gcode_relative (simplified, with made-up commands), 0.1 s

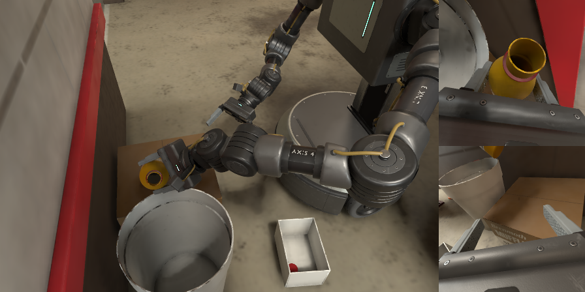R 515 7 357, 79 53 -31, 56 -83 0, 110. L 750 267 490, 77 -30 -57, 29 -63 72, 70. Camera 675 772 1093, -13 -68 -72, -98 21 -2

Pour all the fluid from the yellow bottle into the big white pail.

T2 G91 G1 X1.5 Y0.1 Z-6.7 A-3.2 B0.4 C2.2 S60.3
